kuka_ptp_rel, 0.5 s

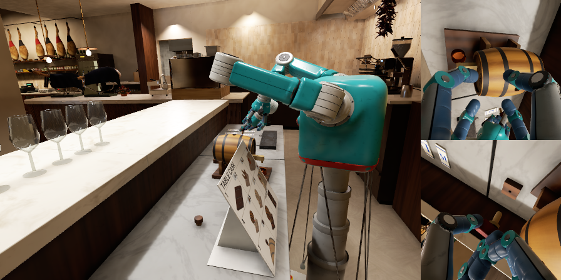R joints 111 42 -120 124 -135 71 -138, 492 -178 219, 72 -16 -68, 20 98 -2, 30, tips 0 -22 121, -17 0 79, 0 21 124, 10 0 102. L joints 106 37 -80 125 83 -80 -5, 350 25 298, 36 -10 -93, 45 89 8, 46, tips 0 29 123, 30 0 123, 0 -29 123, -29 0 123. Torso joints 505. Base. Camera -48 1062 555, 50 -82 -28, -86 -51 -4

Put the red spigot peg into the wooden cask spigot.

R: PTP_REL {A1 7.31, A2 -11.38, A3 8.34, A4 11.50, A5 16.77, A6 8.75, A7 1.09}
R: GRIP(15.2)
L: PTP_REL {A1 -0.03, A2 0.02, A3 -0.01, A4 -0.05, A5 0.00, A6 0.02, A7 -0.07}
L: GRIP(45.8)
